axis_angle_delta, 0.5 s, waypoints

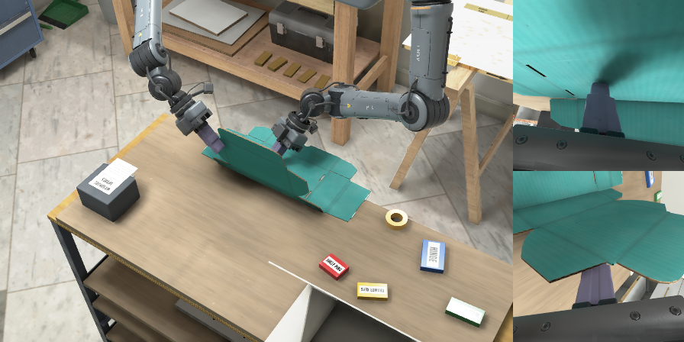R 430 -99 184, 1 76 -65, -2 65 76, 0. L 285 -43 39, 61 -29 -74, 42 91 -1, 0. Base. Camera 1332 777 1380, -53 -45 -72, -59 80 -6

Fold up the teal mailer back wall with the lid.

right position: -8.0 -0.2 -2.3; rotation: 0.63 0.46 0.62 2.6
left position: -0.1 0.1 -1.3; rotation: 0.76 0.58 -0.30 0.9
base: 0.0 0.0 0.0
